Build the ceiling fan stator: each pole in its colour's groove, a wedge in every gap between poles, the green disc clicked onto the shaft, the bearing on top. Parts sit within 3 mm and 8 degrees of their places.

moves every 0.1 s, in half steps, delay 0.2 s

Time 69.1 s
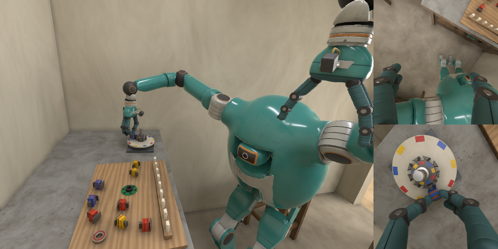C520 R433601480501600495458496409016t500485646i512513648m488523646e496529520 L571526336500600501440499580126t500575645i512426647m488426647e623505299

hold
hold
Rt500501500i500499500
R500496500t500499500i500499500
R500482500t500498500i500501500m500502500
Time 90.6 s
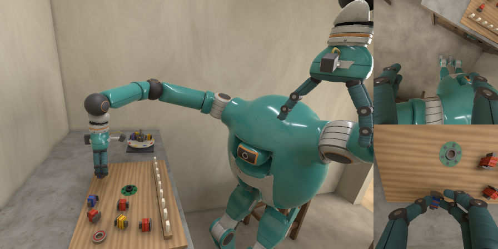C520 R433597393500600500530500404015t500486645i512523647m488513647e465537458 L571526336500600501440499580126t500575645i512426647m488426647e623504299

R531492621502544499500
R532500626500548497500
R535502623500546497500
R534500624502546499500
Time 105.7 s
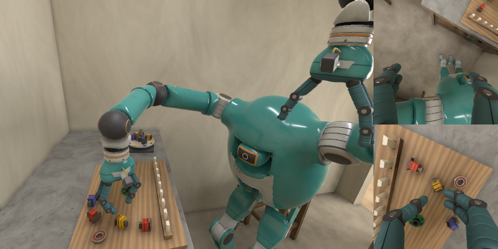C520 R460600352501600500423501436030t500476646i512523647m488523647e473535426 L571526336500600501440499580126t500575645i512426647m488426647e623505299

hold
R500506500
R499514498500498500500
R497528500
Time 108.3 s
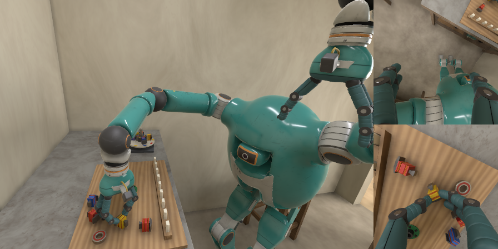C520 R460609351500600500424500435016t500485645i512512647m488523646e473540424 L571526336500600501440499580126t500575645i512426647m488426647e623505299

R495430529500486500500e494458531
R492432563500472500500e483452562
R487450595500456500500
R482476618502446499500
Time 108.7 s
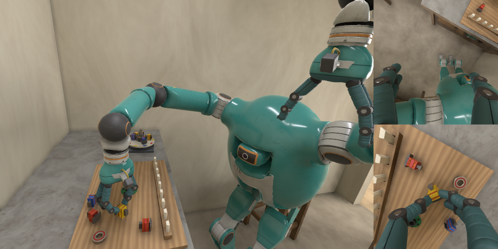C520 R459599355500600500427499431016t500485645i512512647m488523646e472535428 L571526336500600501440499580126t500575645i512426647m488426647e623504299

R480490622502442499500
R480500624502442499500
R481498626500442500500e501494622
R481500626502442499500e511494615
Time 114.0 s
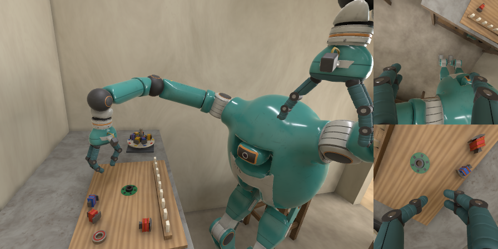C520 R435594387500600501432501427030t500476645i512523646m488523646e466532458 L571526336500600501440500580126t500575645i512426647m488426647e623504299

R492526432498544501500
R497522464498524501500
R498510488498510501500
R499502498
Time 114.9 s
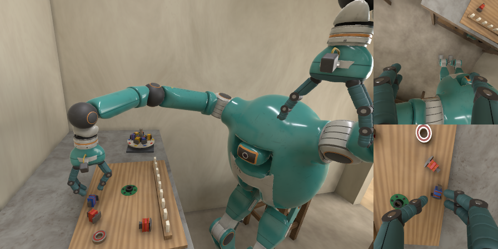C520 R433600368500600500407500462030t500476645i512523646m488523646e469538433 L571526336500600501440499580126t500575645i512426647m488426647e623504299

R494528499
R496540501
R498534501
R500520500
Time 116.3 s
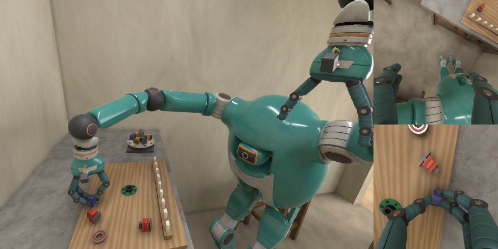C520 R432609368500600500408500462018t500484645i512523646m488514647e469542433 L571526336500600501440499580126t500575645i512426647m488426647e623504299

Rt500507499m500489498
Rt500508498m500488496
Rt500509497m500486494
Rt500510495m500486492
hold
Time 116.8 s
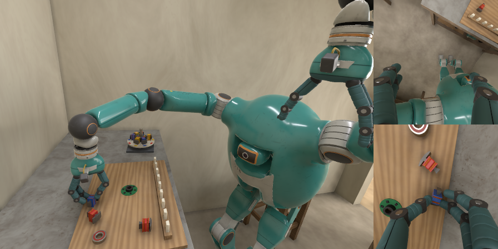C520 R432608368500600500408500462016t500485647i512523646m488513648e469542433 L571526336500600501440499580126t500575645i512426647m488426647e623504299

hold
R500492500
R500478500
R500448510
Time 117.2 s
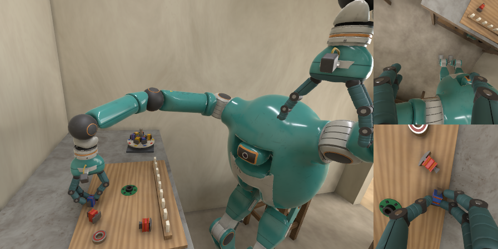C520 R432609368500600500408500462015t500486646i512523646m488513647e469542433 L571526336500600501440499580126t500575645i512426647m488426647e623504299

R504420527500504500500e495450529
R509400562500508500500
R514396594500512500500
R518412614502516499500
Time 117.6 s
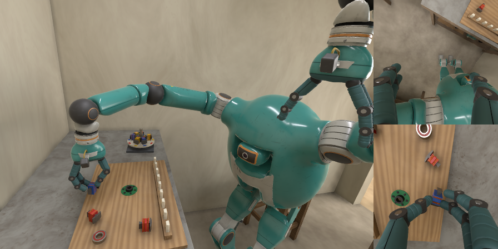C520 R433596372500600500407500464015t500486645i512523646m488513647e469536436 L571526336500600501440499580126t500575645i512426647m488426647e623504299

R518436624502516499500
R519466626502516499500
R519486629502518499500e521484625
R519498629502518499500
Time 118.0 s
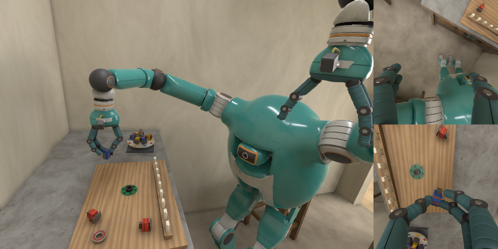C520 R437579397499600500403499474015t500486645i512523646m488513647e468526461 L571526336500600501440499580126t500575645i512426647m488426647e623504299

R519500626500516497500
R519500626500516497500
R519500626502516499500
R518498627500518500500
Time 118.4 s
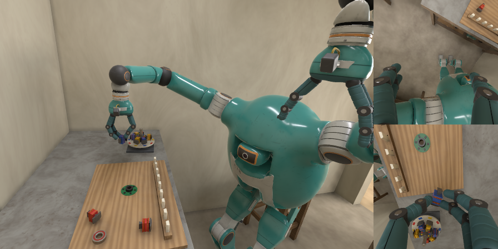C520 R441578425500600500401500487015t500486645i512523646m488513647e474524488 L571526336500600501440499580126t500575645i512426647m488426647e623505299

R518498627500518500500
R519500626502516499500
R519502626502516499500
R520504623502516499500
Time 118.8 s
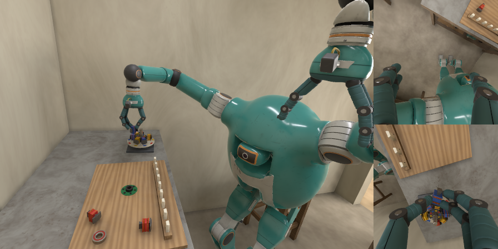C520 R446578452500600500400500500015t500486645i512523646m488513647e486527510 L571526336500600501440499580126t500575645i512426647m488426647e623504299

R517512620502516499500e576522562
R515534604502514499500e569522550
R513554582500510500500e557518536
R508556548500506500500
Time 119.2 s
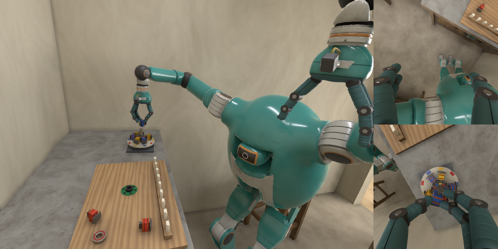C520 R450580479500600500401500512015t500486645i512523646m488513647e503531526 L571526336500600501440499580126t500575645i512426647m488426647e623504299

R502546522
R499528506
hold
hold
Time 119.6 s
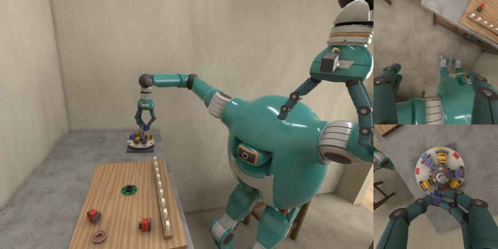C520 R452591488500600500401500516015t500486645i512523646m488513647e512533531 L571526336500600501440499580126t500575645i512426647m488426647e623505299

hold
R503500500
R504500502497500500500
R504502502
R506506501496500498500
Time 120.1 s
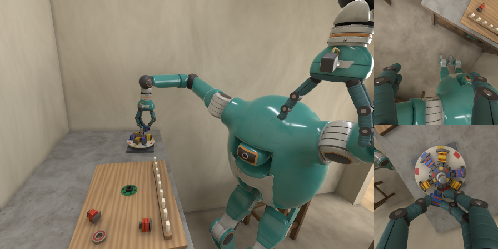C520 R452592488500600500401500516015t500486645i512523646m488513647e512533531 L571526336500600501440499580126t500575645i512426647m488426647e623504299

R503514500
R500522500
R500528500500502500500
R500530500
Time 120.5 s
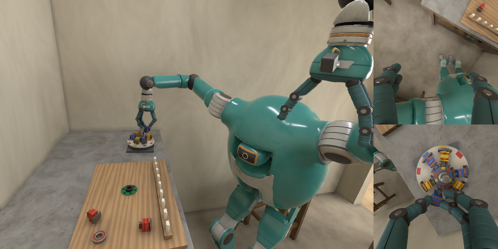C520 R453593488501600497401502516015t500486645i512523646m488513647e513534532 L571526336500600501440499580126t500575645i512426647m488426647e623504299

R500524500500502500500
R499514498500502500500
hold
hold
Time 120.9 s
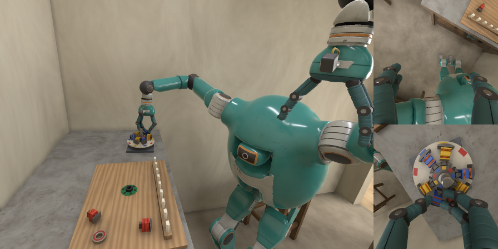C520 R453599488501600497401502517015t500486645i512523646m488513647e513533532 L571526336500600501440499580126t500575645i512426647m488426647e623504299

hold
Rt500501500m500499500
R500496500t500501500m500499500
R500480500t500499500i500502500m500501500e503508503
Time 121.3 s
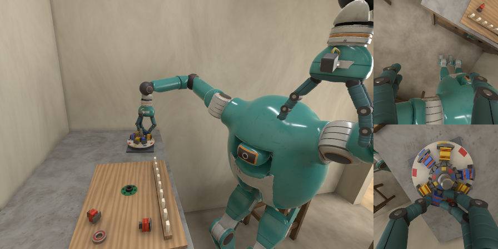C520 R453600488501600497402502517015t500486645i512523646m488513647e513533532 L571526336500600501440499580126t500575645i512426647m488426647e623504299

R500462497t500497499i500503500m500502499
R499448480500496500500t500496499i500505500m500503499
R497444458500492500500t500491499i500505500m500508499
R492458424501484502500t500493500i500502500m500507500
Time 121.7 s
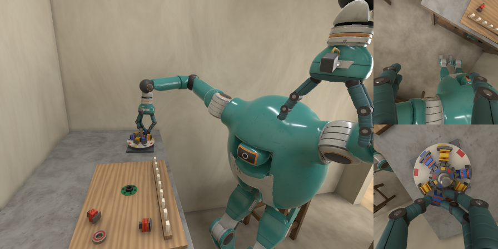C520 R452596488501600497402501518019t500484646i512524646m488516647e513534532 L571526336500600501440499580126t500575645i512426647m488426647e623504299

R490476395501478502500i500499500
R489490378500474500500i500496500
R488498374500474500500i500495500
R488500374500474500500
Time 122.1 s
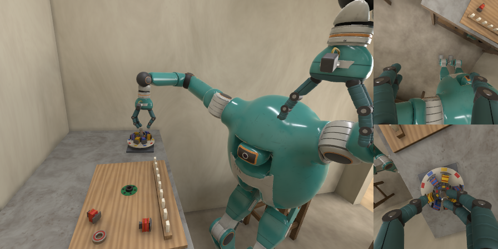C520 R451587473500600498400500506032t500476645i512528646m488522646e503531526 L571526336500600501440499580126t500575645i512426647m488426647e623504299

R488500374500474500500
R489500375500474503500
R489500375500474503500e439484405
R488500374498474501500e446480395
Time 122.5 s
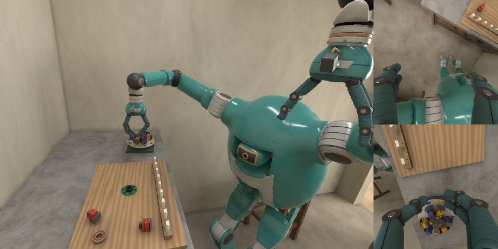C520 R448586445501600498401501487030t500476645i512523646m488523646e486528510 L571526336500600501440500580126t500575645i512426647m488426647e623504299

R486498375498474501500
R487500376501474502500
R489500375501474502500
R489500375500474500500
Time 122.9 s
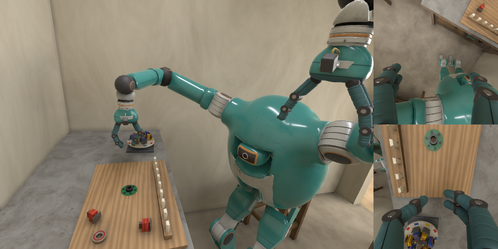C520 R445586417500600499406500467030t500476645i512523646m488523646e473525487 L571526336500600501440500580126t500575645i512426647m488426647e623505299

R489502375498474501500
R488508374498474501500
R488520374500472503500e508516370
R487542376500474503500
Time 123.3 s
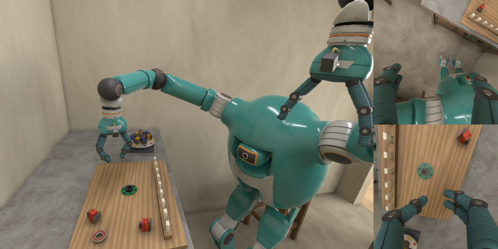C520 R443586390501600500414500449030t500476645i512523646m488523646e468526460 L571526336500600501440500580126t500575645i512426647m488426647e623504299

R488560381500476503500
R490562408498480501500
R492546437498486501500
R493524469
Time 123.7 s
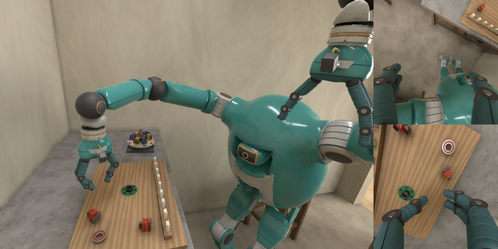C520 R440594363500600500425500434030t500476645i512523646m488523646e471533431 L571526336500600501440500580126t500575645i512426647m488426647e623504299

R498508488
hold
hold
hold
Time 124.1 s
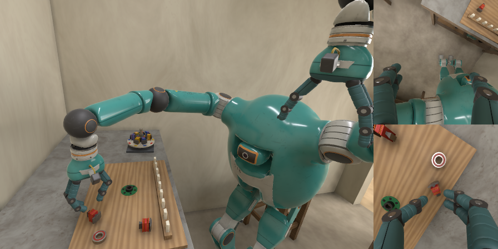C520 R439601355500600500429500429030t500476645i512523646m488523646e475539420 L571526336500600501440499580126t500575645i512426647m488426647e623504299

R498500501500498500500
hold
R501506502
R503514500
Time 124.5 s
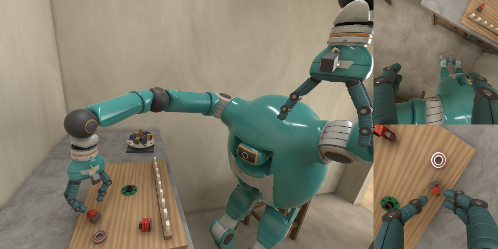C520 R439601355500600500430500429030t500476645i512523646m488523646e475539420 L571526336500600501440499580126t500575645i512426647m488426647e623504299

R504526499
R506534498
R503530497
R500520500
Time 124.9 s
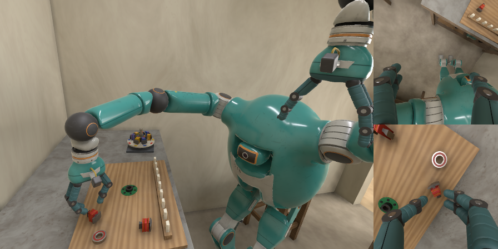C520 R439604355500600500430500429030t500476645i512523646m488523646e475541420 L571526336500600501440499580126t500575645i512426647m488426647e623504299

hold
hold
hold
R500500500t500510500i500488500
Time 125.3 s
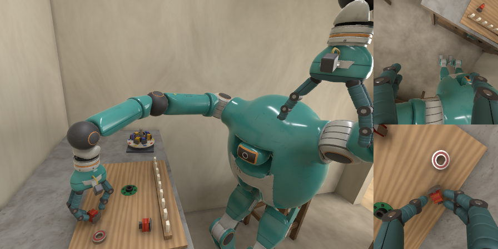C520 R440609355500600500430500429030t500476645i512523646m488523646e474543420 L571526336500600501440499580126t500575645i512426647m488426647e623504299

hold
Ri500490500
hold
Rt500504500i500494499
Rt500506499i500492498
